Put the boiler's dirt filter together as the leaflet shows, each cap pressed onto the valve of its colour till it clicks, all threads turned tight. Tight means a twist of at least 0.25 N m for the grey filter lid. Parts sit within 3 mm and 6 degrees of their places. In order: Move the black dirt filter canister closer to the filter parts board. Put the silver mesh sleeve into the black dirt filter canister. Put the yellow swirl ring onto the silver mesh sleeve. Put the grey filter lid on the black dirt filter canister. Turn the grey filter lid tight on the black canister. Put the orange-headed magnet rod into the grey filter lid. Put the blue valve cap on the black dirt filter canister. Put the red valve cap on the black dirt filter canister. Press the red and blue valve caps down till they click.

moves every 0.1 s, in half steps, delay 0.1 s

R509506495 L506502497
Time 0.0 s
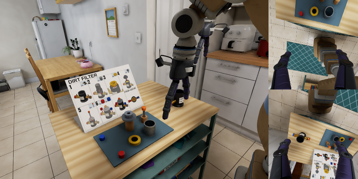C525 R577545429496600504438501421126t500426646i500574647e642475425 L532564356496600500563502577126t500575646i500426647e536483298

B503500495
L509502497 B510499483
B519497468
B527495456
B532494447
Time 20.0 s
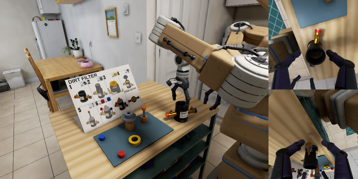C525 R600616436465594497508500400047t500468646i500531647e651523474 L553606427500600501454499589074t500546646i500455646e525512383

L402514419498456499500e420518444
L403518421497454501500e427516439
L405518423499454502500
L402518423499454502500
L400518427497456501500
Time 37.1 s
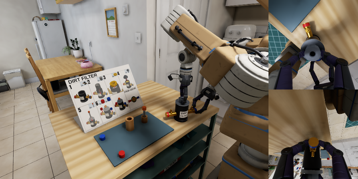C525 R584626440444582488521500402022t500481645i500520646e665545478 L563604436500600499529501596037t500526645i500472646e542506388

L502502489500612500500e510518511
L503502488501612498500e507520512
L503502488498612499500e505522510
L500502488498612499500e507522512
L500502488500612500500e505520510
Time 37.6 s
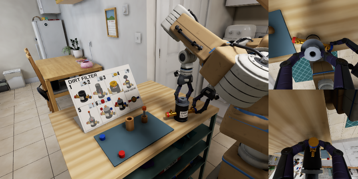C525 R584626440444582488521500402022t500481645i500520646e665545478 L563604435499600499597501524037t500526645i500472646e543506388

L500502488501612498500e505518510
L500502488500612500500e508516510
L499502490500612500500e515510510
L499502490498598499500e519504507
L498502492498578499500
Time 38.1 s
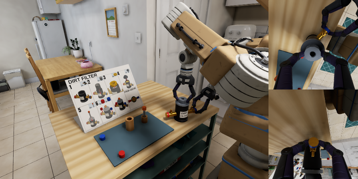C525 R584626440444582488521500402022t500481645i500520646e665545478 L563604435499600500579501438037t500525645i500472646e543504388

L500502493500544500500
hold
L501502491500502500500
hold
hold
Lt500476491i500537484
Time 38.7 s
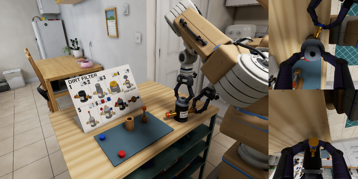C525 R584626440444582488521500402022t500481645i500520646e665545478 L563604435499600500559501419038t500526646i500471646e545501387

L503500492t500492498i500514497
Lt500501500i500499500
L502500494498494499500t500503500i500497500
L502500494498468499500t500505500i500496500
L502502494500438500500t500509500i500493500
L502504494500410500500i500495500
L500504496500392500500i500498500
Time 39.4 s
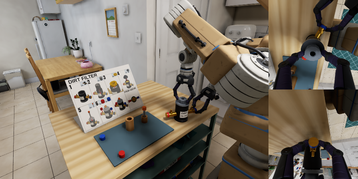C525 R584626440444582488521500402022t500481645i500520646e665545478 L563604435499600500580500440053t500534646i500465647e543504388

L500504493499382502500t500501500
L500506493499382502500
L501504491499380502500
L501504491500382500500
L502504489500382500500
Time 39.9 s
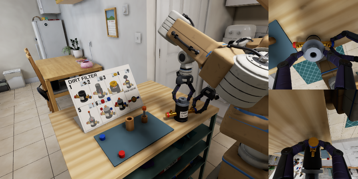C525 R584626440444582488521500402022t500481645i500520646e665545478 L563604435500600499591501541056t500536646i500464647e538511389

L502504489499380502500
L502502489497380501500e510530514
L502502489497382501500e512518510
L501502491499380502500e513512509
L502504489499382502500e513514509
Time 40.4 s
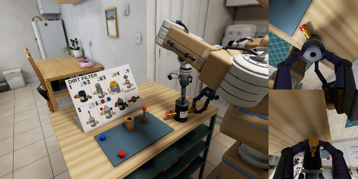C525 R584626440444582488521500402022t500481645i500520646e665545478 L563604435500600499506501600056t500536646i500464647e537515390

L502502489499382502500e512512508
L502502489499382502500e509516508
L502502489499378502500e511516509
L502504489500382500500e515510510
L502504489500382500500e511516509
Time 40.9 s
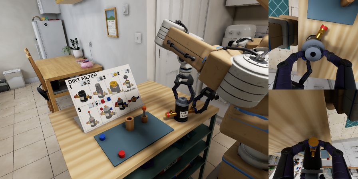C525 R584626440444582488521500402022t500481645i500520646e665545478 L563604435500600499414501551056t500536646i500464647e536514389

L501502491499382502500e511518509
L501504491497378501500e511518509
L504502490500380500500e515512510
L502502489500382500500e511516509
L502502489500382500500t500495500i500505500e513510509
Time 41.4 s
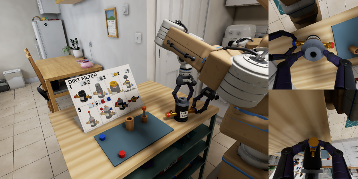C525 R584626440444582488521500402022t500481645i500520646e665545478 L563604435500600500414500450056t500536646i500464647e536515389

L502504489498378499500e513510509
L502502489497384501500t500495500i500505500e512518510
L501502491499400502500t500495500i500505500e510524511
L502504489500418500500t500495500i500505500e515512510
L502504489500450500500t500501500i500505500
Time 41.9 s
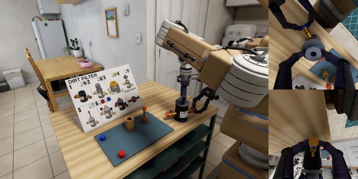C525 R584626440444582488521500402022t500481645i500520646e665545478 L563604435500600500496500400043t500530646i500470647e537515390

Lt500499500i500501500
Lt500487497i500518495
L502504489500504500500t500474491i500534485
L502504489500530500500t500467486i500545476
L501504491498562499500i500544477
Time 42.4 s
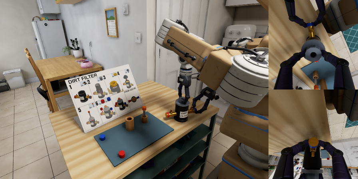C525 R584626440444582488521500402022t500481645i500520646e665545478 L563605435500600500509500400038t500528646i500473646e537515389

L501504491498590499500t500468486i500545476
L501504491500608500500
L503504492500616500500
L503504492500618500500
L503502492500620500500
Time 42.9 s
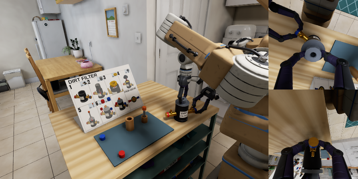C525 R584626440444582488521500402022t500481645i500520646e665545478 L563605435500600500434500425037t500527645i500473646e538510389

L503502492500620500500
L501504491498618499500
L501502491498616499500e512514510
L501502491500618500500e509522513
L502504489500616500500e506526513
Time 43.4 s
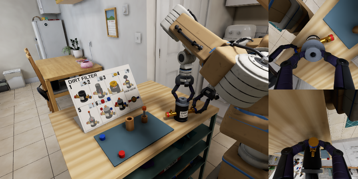C525 R584626440444582488521500402022t500481645i500520646e665545478 L563605435500600500406501534037t500527645i500473646e542506388

L502502489500618500500e509524513
L502502489498620499500e509524513
L501504491498620499500e509524513
L501504491498618499500e510522514
L502502489500618500500e509522513
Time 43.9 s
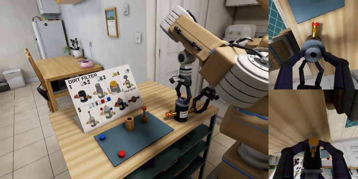C525 R584626440444582488521500402022t500481645i500520646e665545478 L563605435500600499487501599037t500527645i500473646e542506388

L502502489500618500500e507524512
L501502491498616499500e507524512
L501502491498618499500e511520512
L501504491500618500500e510518511
L501502491500618500500e510518511
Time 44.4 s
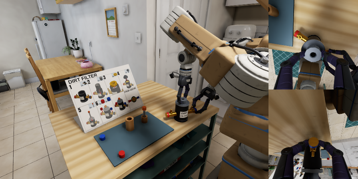C525 R584626440444582488521500402022t500481645i500520646e665545478 L563605435500600499574501567037t500527645i500473646e542506388

L501502491498618499500e507522512
L500502493498620499500e510518511
L500502493500618500500
L500502493500614500500
L500502493500604500500
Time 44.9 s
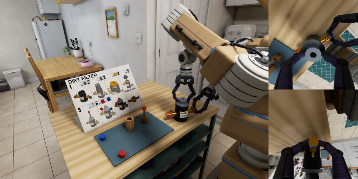C525 R584626440444582488521500402022t500481645i500520646e665545478 L563605435499600499594501467037t500527645i500473646e543505388

L500502493501582498500
L500502493501548498500
hold
hold
hold
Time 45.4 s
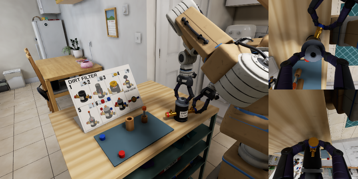C525 R584626440444582488521500402022t500481645i500520646e665545478 L563605435500600500558501419037t500527645i500473646e546501387

hold
hold
L498502492
L496502491
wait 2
Lt500470487i500543478
L498502492t500485496i500523493
L498500492t500501500i500500501
Lt500502500i500498500
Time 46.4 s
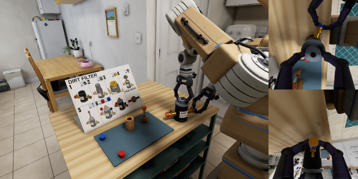C525 R584625440444582488521500402022t500481645i500520646e665545478 L562605435500600501559501419038t500528646i500473646e546501387

L498502492499494502500t500504500i500496500
L498502492499468502500t500507500i500493500
L502502494498438499500t500507500i500493500
L503502492498408499500t500504500
L503502492500390500500i500498500
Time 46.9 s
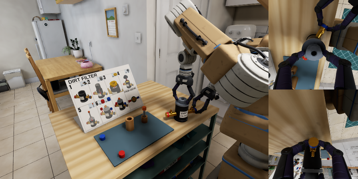C525 R584626440444582488521500402022t500481645i500520646e665545478 L562605435500600500580500440055t500537646i500465647e544503388

L502504489499382502500
L502504489499380502500
L503504492499380502500
L501502491500382500500
L502502489500382500500
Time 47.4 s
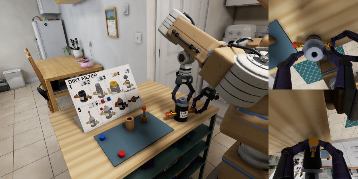C525 R584626440444582488521500402022t500481645i500520646e665545478 L562605435500600499591501541056t500537646i500464647e539510389

L502504489499380502500
L502504489497382501500
Rt500530484i500457475 L502504489497382501500e510526511
L502504489499382502500e513512509
L502502489499380502500e512518510
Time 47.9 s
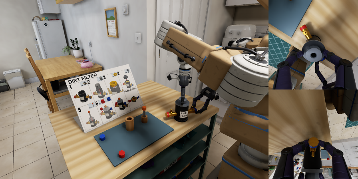C525 R584626440444582488521500402022t500481645i500520646e665545478 L562605435501600499506501600056t500537646i500464647e536515390

L502502489499382502500e511516509
L502504489499380502500e513512509
L502502489499380502500e513512509
L502502489500380500500e509516508
L501502491500382500500e511516509
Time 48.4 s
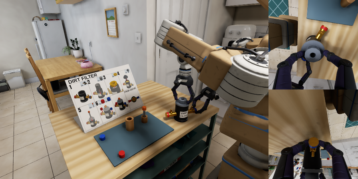C525 R584626440444582488521500402022t500481645i500520646e665545478 L562605435500600499421500561056t500537646i500464647e536515389

L501504491498382499500e512516510
L502504489498380499500e511516509
L502502489499382502500e513512509
L502502489499380502500e517514511
L504502490500382500500t500495500i500505500e511516509
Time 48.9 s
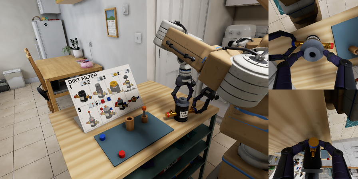C525 R584626440444582488521500402022t500481645i500520646e665545478 L562605435500600500414500449056t500537646i500464647e536515389

L502502489500382500500e511516509
L502502489500382500500t500495500i500505500e515512510
L501504491498398499500t500495500i500505500e515512510
L501502491498418499500t500495500i500505500e514518511
L502502489499452502500t500495500i500505500e512518510
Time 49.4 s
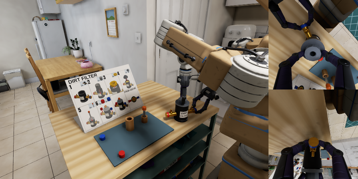C525 R584626440444582488521500402022t500481645i500520646e665545478 L562605435500600500497500400043t500530646i500470647e536515389

Lt500499500i500502500
Lt500488496i500519494
L501504491498506499500t500476491i500536485
L501504491498532499500t500468486i500545476
L502504489500562500500t500469487i500544477
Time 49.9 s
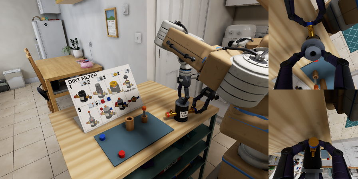C525 R584626440444582488521500402022t500481645i500520646e665545478 L562605435500600500509500400038t500528645i500473646e536516390

L502504489500590500500t500468487i500545477
L502504489498610499500t500469487
L502504489498616499500
L502504489500616500500
L502504489500618500500
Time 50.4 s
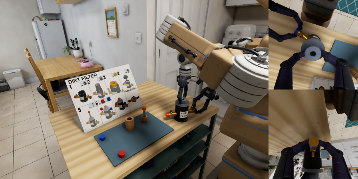C525 R584626440444582488521500402022t500482645i500520646e665545478 L562605435500600500426500433037t500527645i500473646e538510389

L502504489498620499500e526494507
L500504488498620499500e523500508
L500504488500618500500e515510510
L499504490500618500500e507522512
L498504489498616499500e506526513
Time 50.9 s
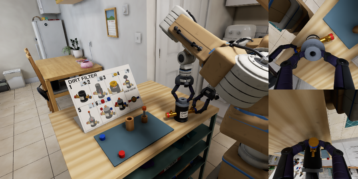C525 R584625440444582488521500402022t500482645i500520646e665545478 L563605435500600500406500534037t500527645i500473646e541506388

L498504489498620499500e506526513
L498504489500620500500e510522514
L498504489500618500500e511520512
L496504491500618500500e509524513
L496504491500616500500e506526513
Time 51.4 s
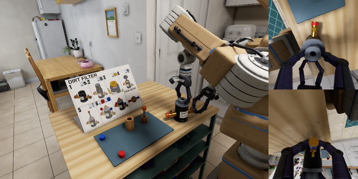C525 R584625440444582488521500402022t500482645i500520646e665545478 L563605435501600499486501599037t500527645i500473646e541506388

L496504491500618500500e509522513
L496504491500618500500e509522513
L495504492500620500500e510522514
L495504492500618500500e509522513
L497504493502618501500e509524513
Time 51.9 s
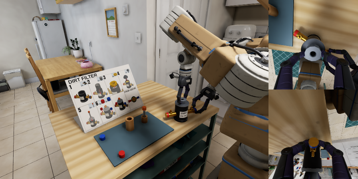C525 R584625440444582488521500402022t500482645i500520646e665545478 L563605435501600499581500559037t500527645i500473646e541506388

L497504493502620501500e511520512
L497504493500620500500e511520512
L499504494500618500500
L499504494500614500500
L499502494500600500500
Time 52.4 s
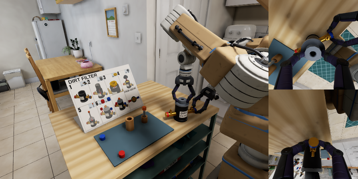C525 R584626440444582488521500402022t500481645i500520646e665545478 L562606435500600499590500456037t500527645i500473646e544504388

L499502494500580500500
L502502494500546500500
L502502494500516500500
hold
hold
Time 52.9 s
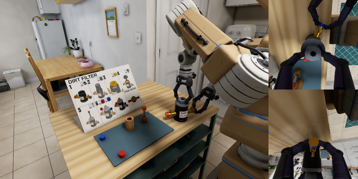C525 R584626440444582488521500402022t500482645i500520646e665545478 L562606435499600500559500419037t500527645i500473646e546502387

Lt500484495i500525492
L500500493t500499500i500501500
L500500493500500500500t500502500i500498500
L500500493500496500500t500503500i500496500
L500502493500472500500t500507500i500493500
L501502491500442500500t500507500
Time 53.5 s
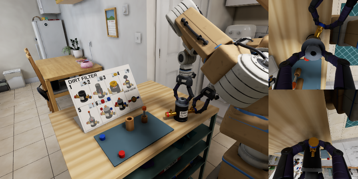C525 R584626440444582488521500402022t500481645i500520646e665545478 L562605435499600500565500424047t500532646i500468646e545502387

L502502489500416500500
L502502489500400500500t500502500
L501504491500394500500
L502504489497390501500
L504504490497392501500
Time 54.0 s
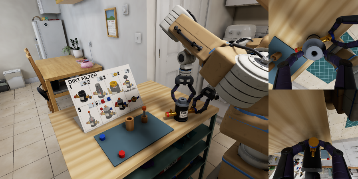C525 R584626440444582488521500402022t500482645i500520646e665545478 L562605435500600499600500501056t500537646i500464646e541507388

L504502490499390502500
L501502491499390502500
L502504489499390502500
L502504489500390500500
L502504489499392502500t500495500i500505500
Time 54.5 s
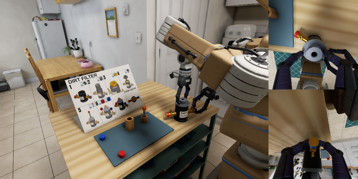C525 R584626440444582488521500402022t500482645i500520646e665545478 L562605435500600499554501584056t500537646i500464646e537514389

L500504488499390502500e510522511
L502504489499396502500i500505500e515512510
L502502489500408500500t500499500i500505500e513510509
L502502489500424500500t500501500i500505500e511516509
L501502491500456500500i500505500
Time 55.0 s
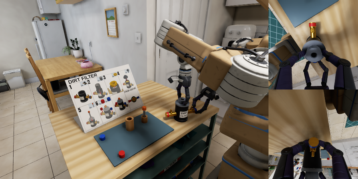C525 R584626440444582488521500402022t500482645i500520646e665545478 L562605435500600500471501596045t500533646i500471647e536515389

Li500505500
Lt500496500i500506499
Lt500486497i500520494
Lt500475492i500535484
Lt500469488i500544476
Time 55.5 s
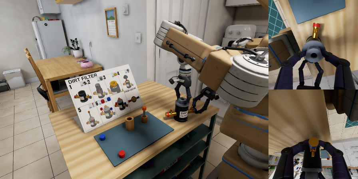C525 R584626440444582488521500402022t500481645i500520646e665545478 L562605435500600500464501593038t500529645i500475646e536516389

L504502490498504499500
L504504490498528499500t500469488i500545476
L504504490500556500500
L504504490500582500500
L504504490498602499500
L504504490498610499500
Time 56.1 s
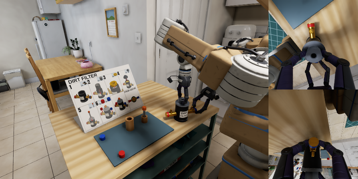C525 R585626440444582488521500402022t500482645i500520646e665545478 L562606435500600499507501600037t500529645i500475646e538512389

L502504489500608500500
L503504488500594500500
L503504488498578499500
L502504489498560499500
L500504488500548500500
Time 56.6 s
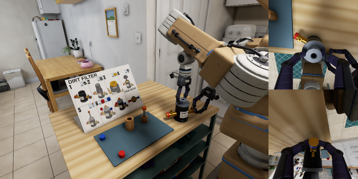C525 R585626440444582488521500402022t500482645i500520646e665545478 L562606435500600499576501566037t500529645i500475646e540508389

L500504488500542500500
L500504488497540501500e511522512
L500504488497540501500
L500504488498538499500
L500504488500530500500
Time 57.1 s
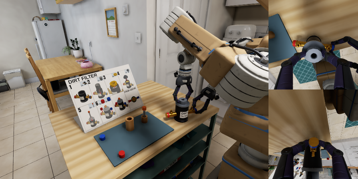C525 R584626440444582488521500402022t500482645i500520647e665545478 L562606436500600499596500529037t500529645i500475646e541506388

L500504488499522502500
L500504488499518502500e506526513
R502500497500500500500 L501502491500496500500e505522510
hold
Rt500528485i500455473
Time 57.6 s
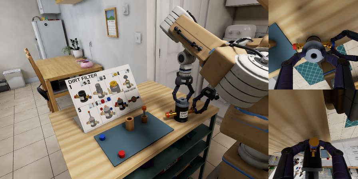C525 R584625440444582487522500402022t500482645i500521647e666545478 L562606436500600500598500521037t500529645i500475646e542506388

R502498494
hold
Rt500519491i500468485 Lt500479493i500531487
Rt500505498i500492498 L501500491t500495499i500508498
R502498497t500499500i500501500 Lt500502500i500499500
Rt500497500i500503500 Lt500503500i500497500
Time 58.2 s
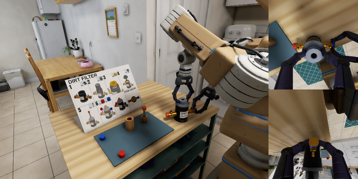C525 R584625440444582487522500402024t500481645i500521647e666545478 L562605436500600500598500520039t500530645i500474646e542506388

R507498497t500494500i500506500 L501494491t500506500i500492500
R519496500t500488500i500510499 L498478492t500507500i500490500
R536492506t500491501i500508500 L487464491498494499500t500499501i500502500
R557488518i500504500 L455464488494476498500t500488498i500518496
R567486521t500498501i500501500 L420474484489458495500t500495500i500504500
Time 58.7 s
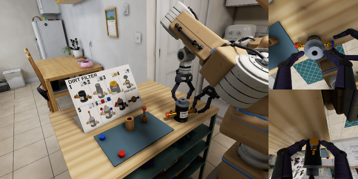C525 R588623441443581487521500402044t500470645i500531647e670544479 L561601435500600500598500521053t500537646i500467646e541503386

R557490518 L390486479485446493500t500497500i500503500
R536496511 L377498474484440492500t500501501i500494502
R518500502 L377508466484438492500i500496501
L387514461484444492500
L388520459488460492500
